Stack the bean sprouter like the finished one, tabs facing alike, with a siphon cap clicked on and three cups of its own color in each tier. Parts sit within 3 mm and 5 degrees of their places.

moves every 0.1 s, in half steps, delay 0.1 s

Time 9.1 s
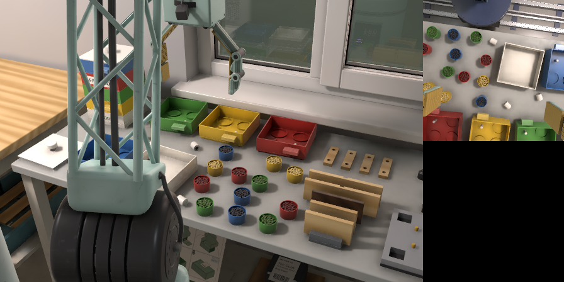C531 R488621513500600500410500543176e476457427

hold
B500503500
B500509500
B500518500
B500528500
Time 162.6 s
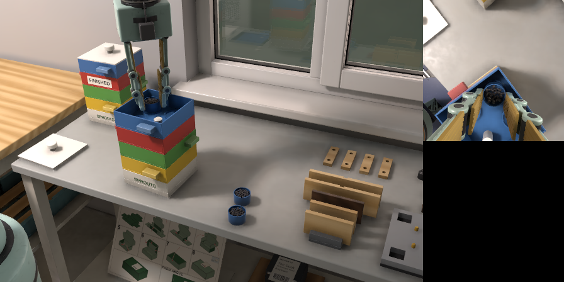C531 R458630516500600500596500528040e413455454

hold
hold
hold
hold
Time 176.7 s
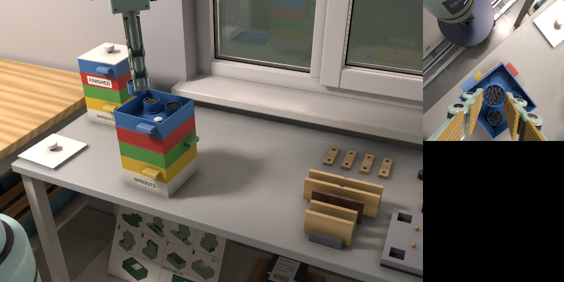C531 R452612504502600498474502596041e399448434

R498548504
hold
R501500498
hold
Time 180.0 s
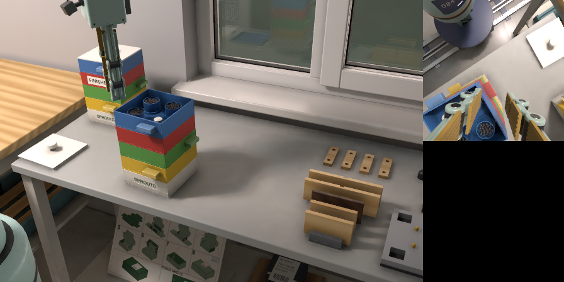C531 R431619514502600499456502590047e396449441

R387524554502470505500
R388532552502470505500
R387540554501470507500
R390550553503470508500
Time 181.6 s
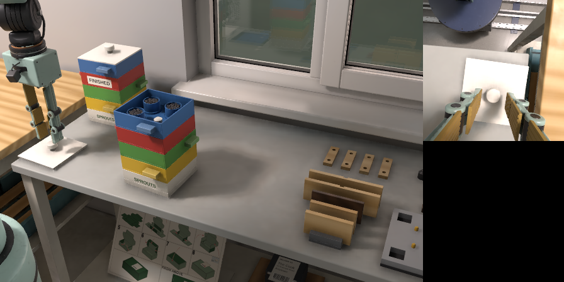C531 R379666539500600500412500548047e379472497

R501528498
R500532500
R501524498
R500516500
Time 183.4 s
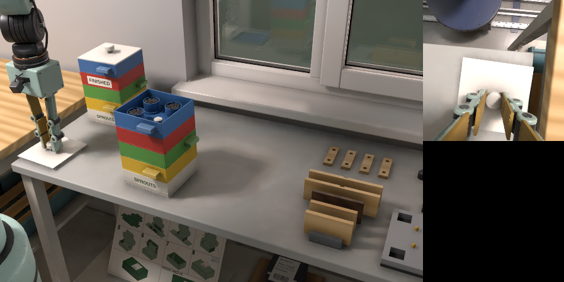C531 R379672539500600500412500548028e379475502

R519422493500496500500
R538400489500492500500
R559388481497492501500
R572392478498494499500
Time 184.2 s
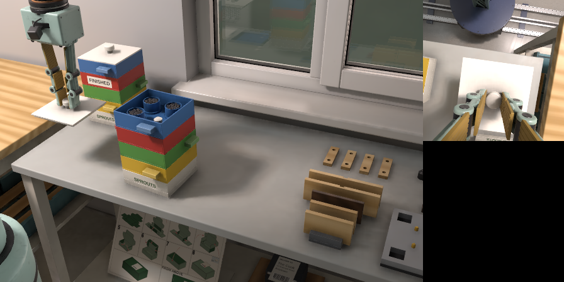C531 R404631531498600501410498543028e391454459

R606424470
R611428465496504494500
R613434466496506494500
R615440465496506494500
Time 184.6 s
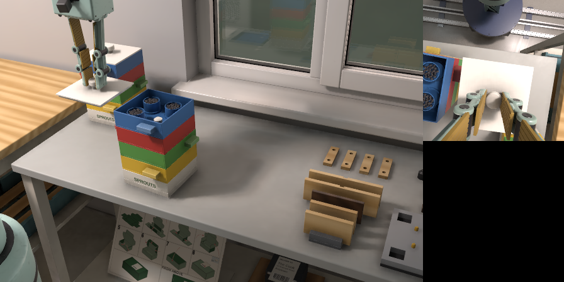C531 R427616524498600501411497545028e396450444

R620448465498506495500
R623458462498506495500
R625478463496506494500
R618502464
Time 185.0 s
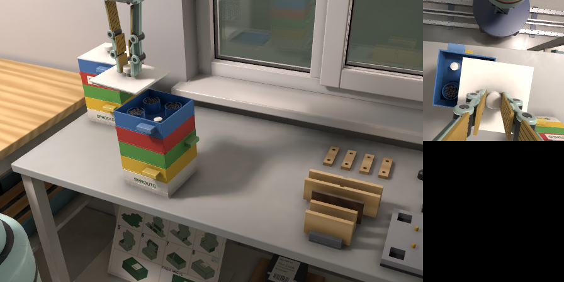C531 R453606516497600502413497549028e402449439

R582542476
R541568488
R512552497
R503518499
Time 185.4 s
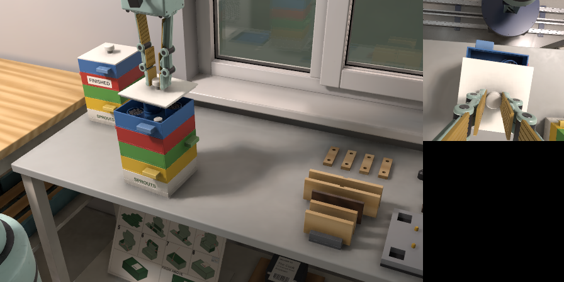C531 R464616513499600500413499549028e410452445

hold
hold
hold
hold
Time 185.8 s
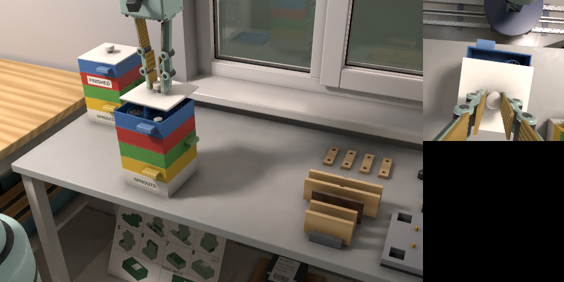C531 R464616513500600500413500549028e410452445

hold
R501500503
hold
hold
hold
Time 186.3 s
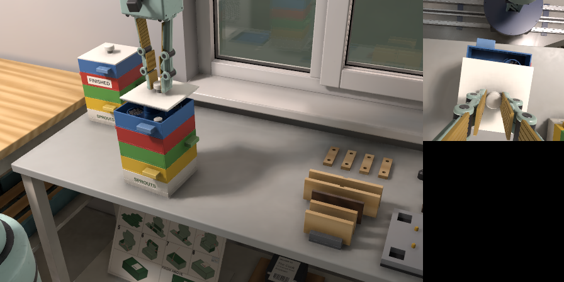C531 R464616513500600500413500549028e410452445

R491502485
R483506470
R483508470
R490508480
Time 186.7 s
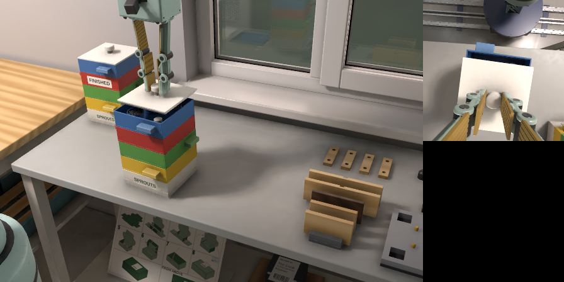C531 R462617509500600500413500549028e408451442

R495508491
R498508495
R498508499
R498508499
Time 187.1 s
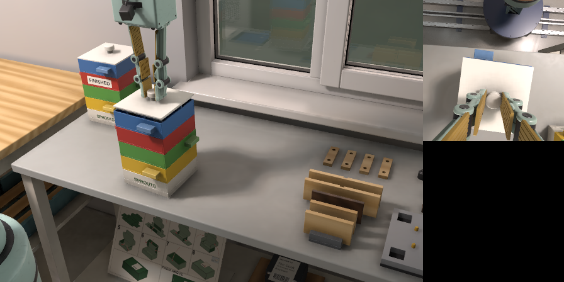C531 R461619507500600500413500549028e408451443

R500508500
R501508498
R501506498
R500504500
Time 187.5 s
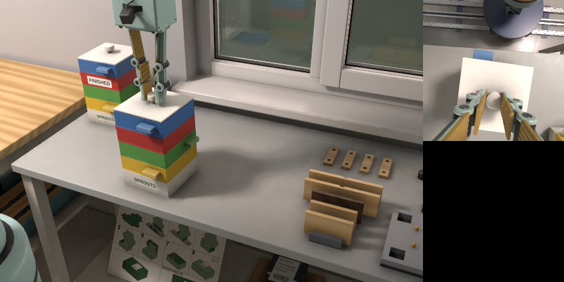C531 R461621507500600500413500549028e409452444

hold
hold
R500502500500500500517
hold
hold
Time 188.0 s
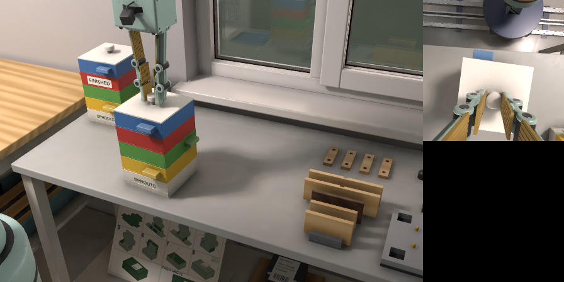C531 R461621507500600500413500549029e409452444

hold
hold
hold
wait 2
R500476500
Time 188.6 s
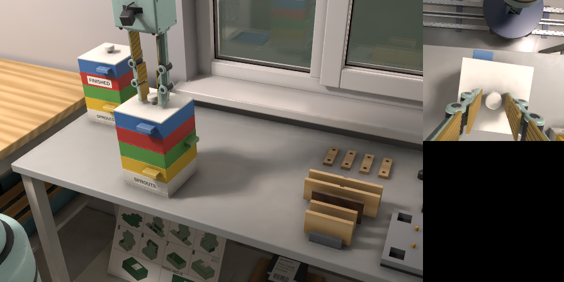C531 R461622507500600500413500549046e409452444

R500446500500500500528
R498410499
R500392500500500500540
R500388500499500502540
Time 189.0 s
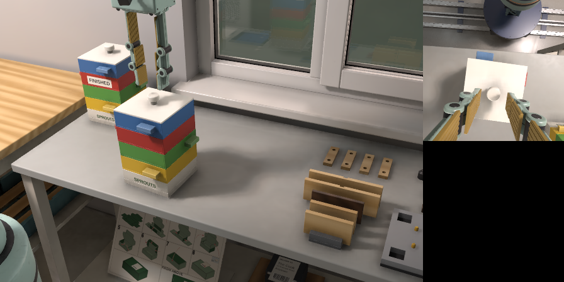C531 R461605507501600500413500549063e401448434

R500406500
R502448501
R500482500
hold
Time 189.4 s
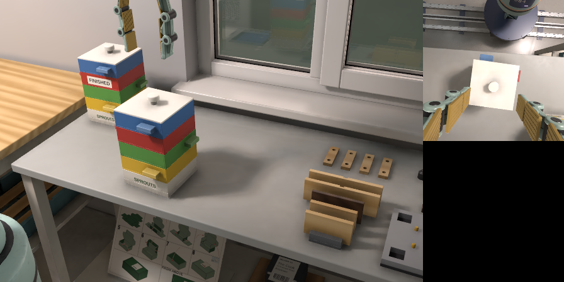C531 R461592507500600500413500549089e397447428

hold
hold
hold
hold
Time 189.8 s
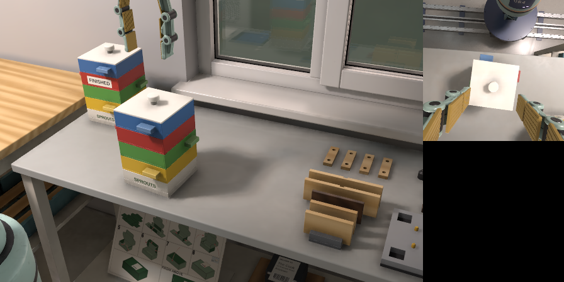C531 R461592507500600500413500549089e397447428

hold
hold
hold
hold
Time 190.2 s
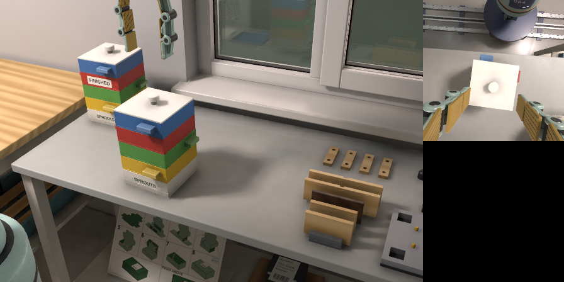C531 R461592507500600500413500549089e397447428

hold
hold
hold
hold
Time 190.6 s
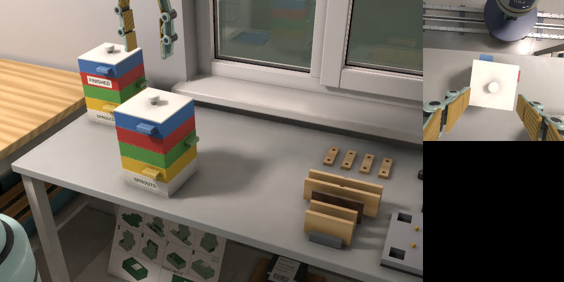C531 R461592507500600500413500549089e397447428

done
